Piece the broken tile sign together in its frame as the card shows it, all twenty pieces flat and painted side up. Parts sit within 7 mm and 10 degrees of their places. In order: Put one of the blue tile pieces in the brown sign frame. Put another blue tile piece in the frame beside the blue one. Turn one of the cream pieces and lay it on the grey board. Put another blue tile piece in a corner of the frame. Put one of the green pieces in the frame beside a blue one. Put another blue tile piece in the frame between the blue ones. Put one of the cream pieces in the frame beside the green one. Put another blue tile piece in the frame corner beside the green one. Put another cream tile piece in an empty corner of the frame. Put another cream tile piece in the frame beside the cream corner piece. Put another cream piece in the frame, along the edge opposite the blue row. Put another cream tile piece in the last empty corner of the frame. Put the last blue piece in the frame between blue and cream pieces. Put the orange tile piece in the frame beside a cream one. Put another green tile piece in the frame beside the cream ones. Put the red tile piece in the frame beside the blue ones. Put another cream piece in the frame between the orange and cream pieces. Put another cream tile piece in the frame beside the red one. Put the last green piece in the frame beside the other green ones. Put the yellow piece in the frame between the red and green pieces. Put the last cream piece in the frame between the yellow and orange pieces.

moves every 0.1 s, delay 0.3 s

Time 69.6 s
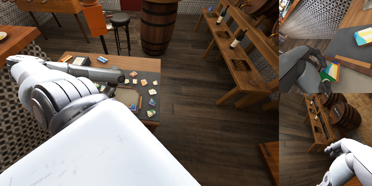C557 R633544274500600500573500569096t517487622i529606623m506607625r482607621e615538178 L447665334504600492562504578018t517478608i526431610m506455563r486458557e406568311 E547557

L500506498
L500504499
L500503499t501496499i499506497
Lt501499500i500502499
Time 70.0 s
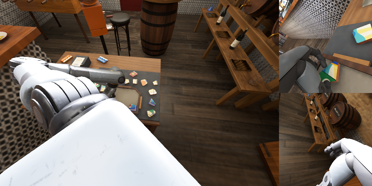C557 R633544274500600500573500569096t517487622i529606623m506607625r482607621e615538178 L447668333505600492563504578018t517478608i526431610m506455563r486458557e406570311 E547557

Lt500501500i500499500
Lt500501500
Lt500502500i500497501
Li500497500m500501503r500501502
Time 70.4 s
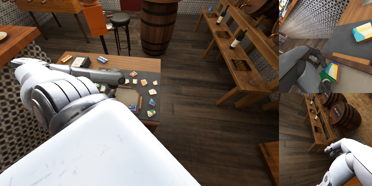C557 R633544274500600500573500569096t517487622i529606623m506607625r482607621e615538178 L447669333505600492563503578019t517478608i526431609m506455563r486458557e407571311 E547557

Lm500500506r500501505
Lm500500506r500502506
L500499500m500500506r500501506
L500495500501500501500m500500505r500501505
L500491501503499503500t500502500i500498500m500501505
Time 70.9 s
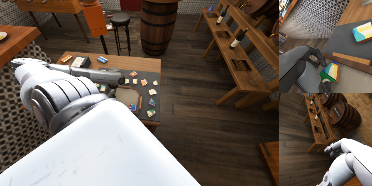C557 R633544274500600500573500569096t517487622i529606623m506607625r482607621e615538178 L447669333505600492563503578022t517480608i526428609m506456566r487458559e407571311 E547557

L501487511504493504500t500504500i500496500r500500502
L502486524505486504500
L503491540503478503500m500500501
L503497552501471501500
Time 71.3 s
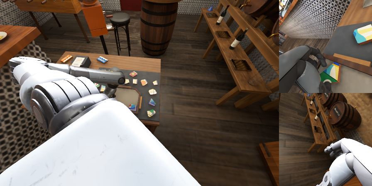C557 R633544274500600500573500569096t517487622i529606623m506607625r482607621e615538178 L447667333503600494562503578023t517481608i526427609m506456573r487460566e406569311 E547557

L503499558500468500500
L502500557501468499500
L502504552501470499500
L501507546501474500500
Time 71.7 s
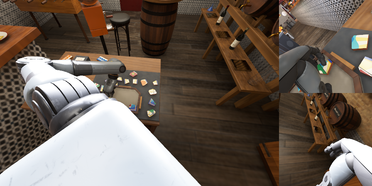C557 R633544274500600500573500569096t517487622i529606623m506607625r482607621e615538179 L448663349499600498535502594028t517484608i527423609m506456575r487460566e410573315 E547557

L501508533501481500500
L500506521501488500500
L499504510501494500500
hold
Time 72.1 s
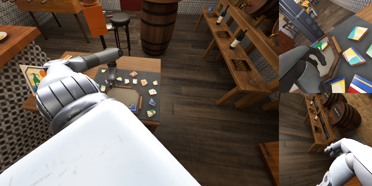C557 R633544274500600500573500569096t517487622i529606623m506607625r482607621e615538178 L449665371500600497492503600028t517484608i527423609m506456575r487460566e422582323 E547557

hold
hold
L499492501500494500500
L497486502500486500500
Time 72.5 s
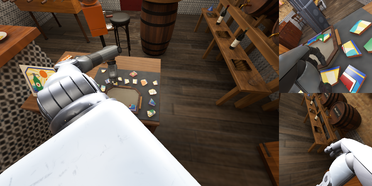C557 R633544274500600500573500569096t517487622i529606623m506607625r482607621e615538178 L449667377501600498480503598028t517484608i527423609m506456575r487460566e427584326 E547557

L495489502500478500500
L493496502500472500500
L493499502500469499500
L493500503500469499500
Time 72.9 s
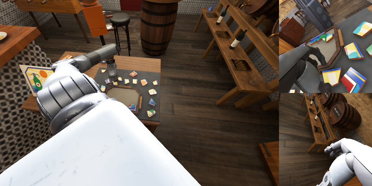C557 R633544274500600500573500569096t517487622i529606623m506607625r482607621e615538178 L448664377501600498470502596028t517484608i527423609m506456575r487460566e425583325 E547557

L493500503500469499500
L493500502500469499500
L494500502501469500500
L494500502501470500500e482496479
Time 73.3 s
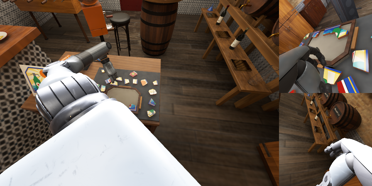C557 R633544274500600500573500569096t517487622i529606623m506607625r482607621e615538178 L446663378501600498432502574028t517484608i527423609m506456575r487460566e420582320 E547557

L493500502500470499500e483496479
L493500502500469499500
L494500502500469499500
L494500502501469499500
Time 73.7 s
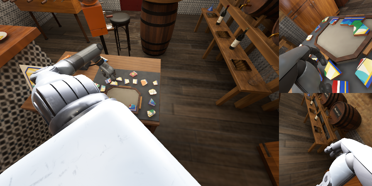C557 R633544274500600500573500569096t517487622i529606623m506607625r482607621e615538178 L442663379501600499406501535028t517484608i527423609m506456575r487460566e412582312 E547557

L493505502501469499500
L493508502500469499500e489497479
L494509502500472500500
L495509502500476500500
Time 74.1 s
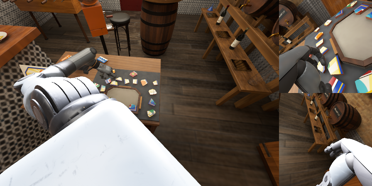C557 R633544274500600500573500569096t517487622i529606623m506607625r482607621e615538178 L439663381502600500401502489028t517484608i527423609m506456575r487460566e405581301 E547557

L497508501501482500500
L498505500501488500500
L499502500500494500500
hold
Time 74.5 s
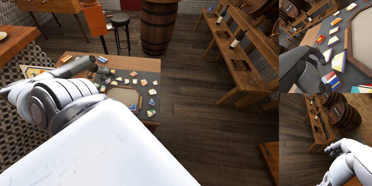C557 R633544274500600500573500569096t517487622i529606623m506607625r482607621e615538178 L436666382501600500414501449028t517484608i527423609m506456575r487460566e402580294 E547557

hold
L498503501500500500500
L496505501500499500500
L496507500
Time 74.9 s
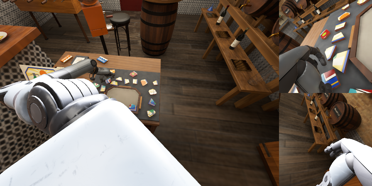C557 R633544274500600500573500569096t517487622i529606623m506607625r482607621e615538179 L436668382501600501420502440028t517484608i527423609m506456575r487460566e401579292 E547557

L498508500
L500509500
L500507500t501497500i500503500
L500504500t501495500i500505500
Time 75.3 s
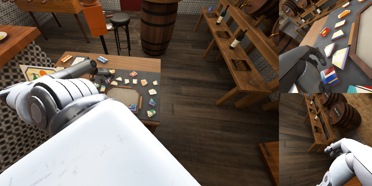C557 R633544274500600500573500569096t517487622i529606623m506607625r482607621e615538178 L434670382501600501421501439028t517484608i527423609m506456575r487460566e401581292 E547557

Lt500495500i499505500
L500500500t500496500i500505500
Lt500500499i500502499
Lt501497499i500504498m500500498r500500498
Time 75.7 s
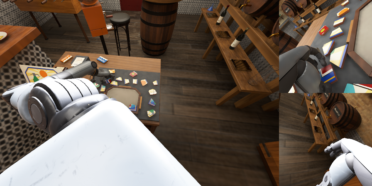C557 R633544274500600500573500569096t517487622i529606623m506607625r482607621e615538178 L435673382501600501421501439023t517481608i526427609m506456575r487460566e402582292 E547557

Lm500500497r500500497
Lt501495499i500505498
L500499500t501494499i500506498m500500497r500500497
L500494500t501493498m500500497r500500497
L501487498i500507498m500500497
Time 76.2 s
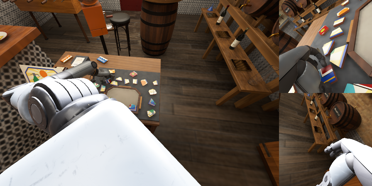C557 R633544274500600500573500569096t517487622i529606623m506607625r482607621e615538178 L434673382501600501421501439023t517482608i526427609m506456573r487460564e402582293 E547557

L507482489500496500500m500500497r500500497
L515481478500491500500
L522487466500486500500m500500497r500499497
L527492458500484499500e492497459
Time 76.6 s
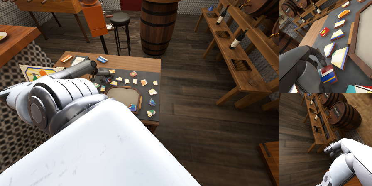C557 R633544274500600500573500569096t517487622i529606623m506607625r482607621e615538178 L435669381501600501421501438023t517481608i526427609m506456569r487460561e401581292 E547557

L531495454500482499500m500500497r500499498e504526440
L532498452500480499500e520546428
L532500451501479499500
L533500450501478500500m500499498r500499499
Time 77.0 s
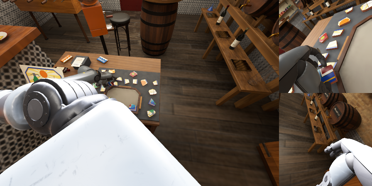C557 R633544274500600500573500569096t517487622i529606623m506607625r482607621e615538178 L444664367500600501436501423023t517481608i526427609m506456566r487459558e396574280 E547557

L533501450500478500500e555531431
L533502450499478500500e547513443
L532503452499480500500e535499455
L529503457500482500500e527493464
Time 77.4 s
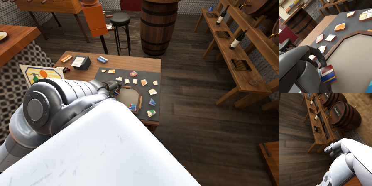C557 R633543274500600500573500569096t517487622i529606623m506607625r482607621e615538179 L459663346501600502463502407023t517481608i526427609m506456564r487458557e410593248 E547557

L522504466500486500500e519492476
L515506477499490500500e509495488
L508506488499495500500e503498496
L503503496e500499499
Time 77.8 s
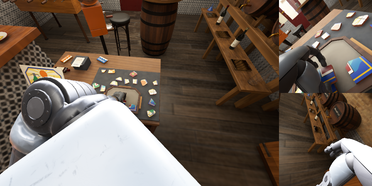C557 R633544274500600500573500569096t517487622i529606623m506607625r482607621e615538179 L472663326500600502491502400023t517481608i526427609m506455563r486458556e426595227 E547557

L500501499e499500500
Le498500501
L500500500
hold
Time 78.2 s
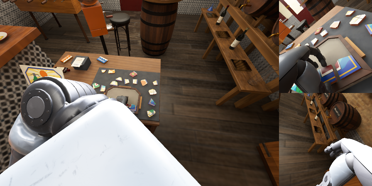C557 R633544274500600500573500569096t517487622i529606623m506607625r482607621e615538178 L475665322500600502498502400023t517481608i526427610m506455563r486458556e429593223 E547557

L501500502500500498500
L503498504499500495500e490500508
L504499504499500494500e485499511
L502502502499500496500e487499510
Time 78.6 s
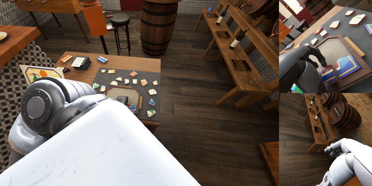C557 R633544274500600500573500569096t517487622i529606623m506607625r482607621e615538179 L476665322500600502497502400023t517481608i526427610m506455563r486458556e429593224 E547557

L500504501e491499508
L500506500e492499507
L500507499e493499506
L500507498e494499505
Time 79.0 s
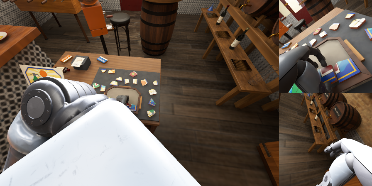C557 R633544274500600500573500569096t517487622i529606623m506607625r482607621e615538178 L477665323507600500498500400023t517481608i526427610m506455563r486458556e425593227 E547557

L499505499e494499505
L499503499t501494499e493499506
Lt501497500i500504499e494499505
Lt500501500i500499500
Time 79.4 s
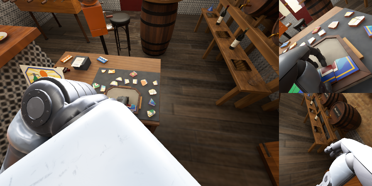C557 R633544274500600500573500569096t517487622i529606623m506607625r482607621e615538178 L477668323507600500498500400023t517481608i526427610m506455563r486458556e421593230 E547557

L500500500
Lt500502500i500498500
Lt500502500i500497500m500501503r500501502
Lm500500506r500501505
Lm500500506r500501505
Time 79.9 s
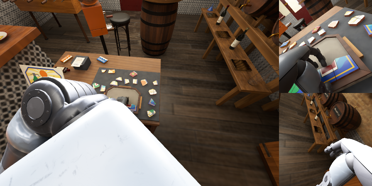C557 R633544274500600500573500569096t517487622i529606623m506607625r482607621e615538178 L477669323507600500498500400024t517482608i526427610m506455563r486458556e419592232 E547557

Lm500500506r500501505
L500498500m500500505r500501505
L501493500500500502500m500501505r500501505e495498504
L500487502501504504500t500506504i500494504e487495511
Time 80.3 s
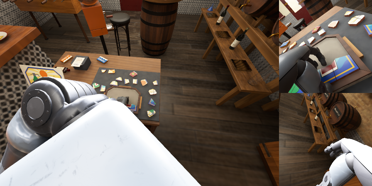C557 R633544274500600500573500569096t517487622i529606623m506607625r482607621e615538178 L477669323507600500498500400027t517483608i527424610m506455569r487459561e419593232 E547557

L498483506502511505500t500509509i501491509m500500502
L495484512501518504500
L492489517500525502500
L491494519500528500500
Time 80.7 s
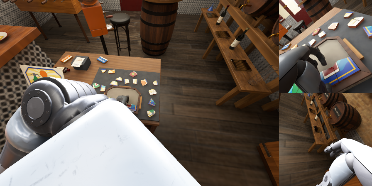C557 R633544274500600500573500569096t517487622i529606623m506607625r482607621e615538179 L476665323503600501493501400031t517486610i527421612m506457574r487460566e417592234 E547557

L491497520500528500500
L491499520500527500500
L492499520500526500500
L491500520500524500500
